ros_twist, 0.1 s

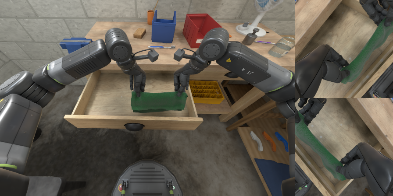R 452 -142 893, -44 0 -90, 85 34 -41, 1, tips 22 35 125, 21 54 127, 4 48 125, -13 47 122, -28 49 109. L 451 33 892, -44 0 -90, -84 35 41, 2, tips 14 -33 125, 23 -51 126, 3 -49 126, -12 -47 122, -27 -49 109. Base. Head 0 46. Camera 143 -1 1273, 59 0 -81, 0 -100 0

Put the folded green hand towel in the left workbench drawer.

right_twist: {linear: {x: 0.018, y: -0.006, z: -0.088}, angular: {x: 0.01, y: 0.10, z: -0.10}}
right_gripper: {position: 0.000}
right_thumb: {thumb_x: 0.000, thumb_y: 0.000, thumb_z: 0.000}
right_index: {index_x: 0.000, index_y: 0.000, index_z: 0.000}
right_middle: {middle_x: 0.000, middle_y: 0.000, middle_z: 0.000}
right_ring: {ring_x: 0.000, ring_y: 0.000, ring_z: 0.000}
right_little: {little_x: 0.000, little_y: 0.000, little_z: 0.000}
left_twist: {linear: {x: 0.023, y: 0.004, z: -0.081}, angular: {x: 0.00, y: 0.07, z: -0.01}}
left_gripper: {position: 0.000}
left_thumb: {thumb_x: 0.000, thumb_y: 0.000, thumb_z: 0.000}
left_index: {index_x: 0.000, index_y: 0.000, index_z: 0.000}
left_middle: {middle_x: 0.000, middle_y: 0.000, middle_z: 0.000}
left_ring: {ring_x: 0.000, ring_y: 0.000, ring_z: 0.000}
left_little: {little_x: 0.000, little_y: 0.000, little_z: 0.000}
cmd_vel: {linear: {x: 0.000, y: 0.000}, angular: {z: 0.00}}
head: {pan: 0.00, tilt: 0.00}
